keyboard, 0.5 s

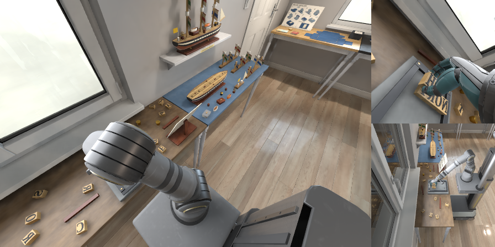R -370 621 312, 0 100 1, -72 0 70, 34, tips 13 16 105, 18 62 105, 3 63 105. Base. Head -48 50. Camera 698, 0 76 65, 100 0 0

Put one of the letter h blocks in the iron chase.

> a4 s7 q1 x15
